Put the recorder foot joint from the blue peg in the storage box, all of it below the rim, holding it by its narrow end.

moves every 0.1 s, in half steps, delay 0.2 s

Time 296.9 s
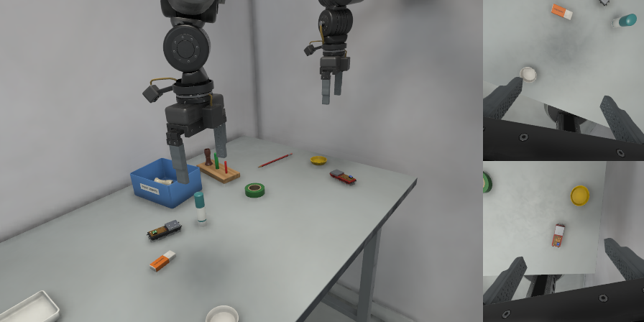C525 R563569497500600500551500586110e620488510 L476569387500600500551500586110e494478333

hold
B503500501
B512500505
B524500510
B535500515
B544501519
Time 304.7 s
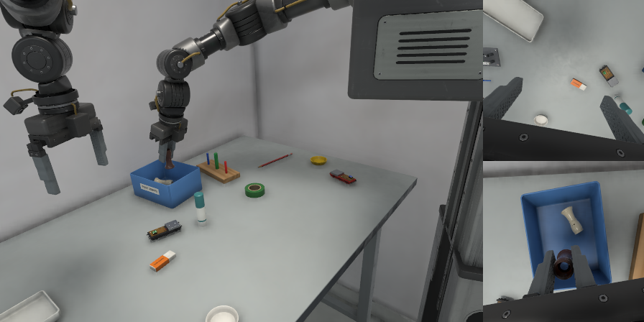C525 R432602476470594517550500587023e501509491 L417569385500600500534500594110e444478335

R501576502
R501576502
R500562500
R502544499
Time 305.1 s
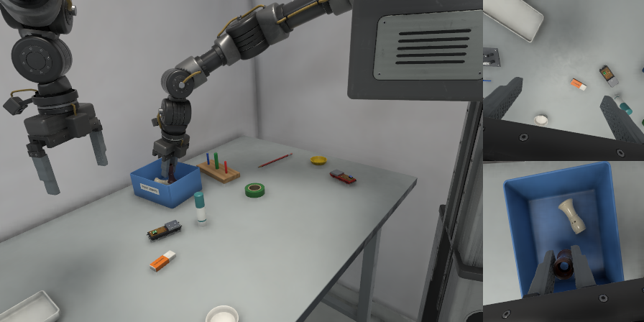C525 R432616476471594517550500587023e502518485 L417569385500600500534500594110e444478335

R502530499
R500514500
hold
hold
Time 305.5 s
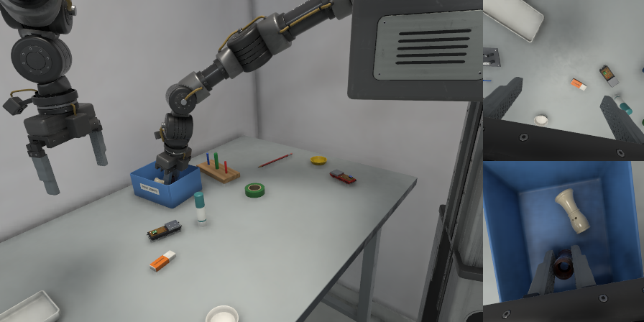C525 R432625476471594517550500587023e502525479 L417569384500600500534500594110e444478335

hold
hold
R500502500500500500524
hold
hold
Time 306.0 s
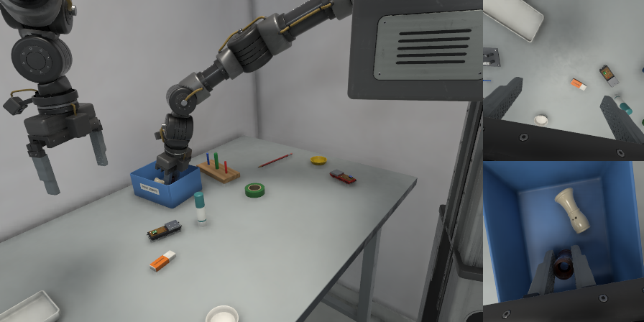C525 R432625476471594517550500587023e503525479 L417569384500600500534500594110e444478335

hold
R500496500
R500480500
R500462500e495468524
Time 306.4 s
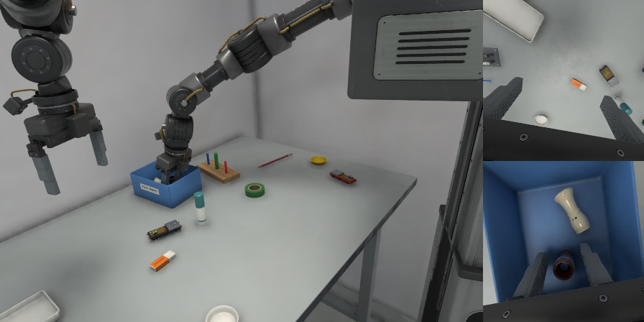C525 R432625476471594517550500587047e503525479 L417569385500600500534500594110e444478335

R502440499e492452533
R502420499
R507410496
R516410491
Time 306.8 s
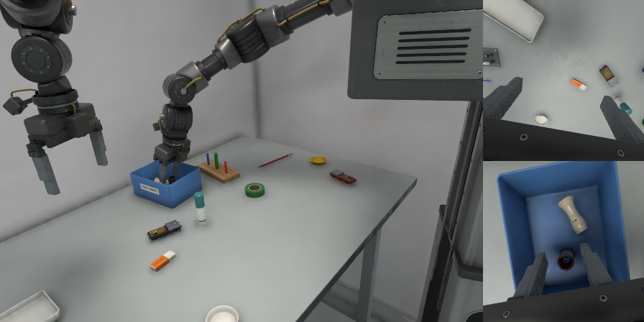C525 R432613476470594517550500587047e502516486 L417569385500600500534500594110e444478335

R528426484
R533444478
R532462479
R523478484
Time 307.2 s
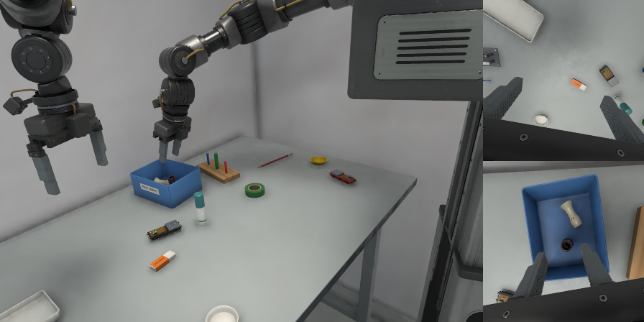C525 R438597473470594517550500587047e503507495 L417569385500600500534500594110e444478335

R513490490
hold
hold
hold
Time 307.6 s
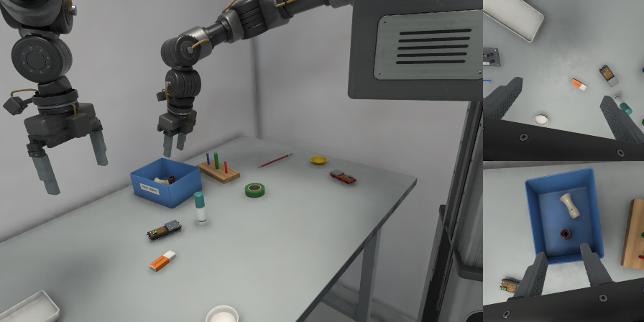C525 R441594471470594517550500587047e504506496 L417569385500600500534500594110e444478335

R500500500
hold
hold
hold
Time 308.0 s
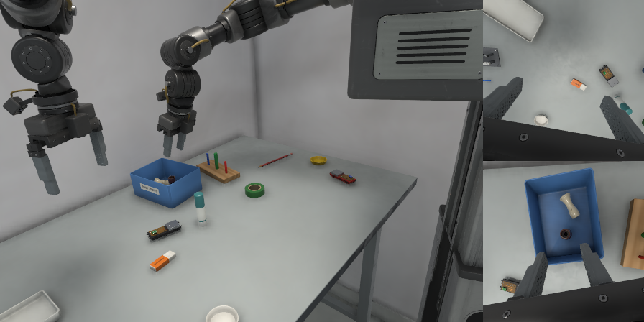C525 R441594471470594517550500587047e504506496 L417569385500600500534500594110e444478335

hold
hold
hold
hold
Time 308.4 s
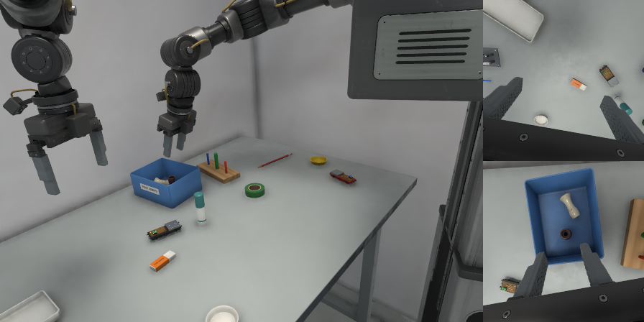C525 R441594471471594517550500587047e504506496 L417569385500600500534500594110e444478335

done
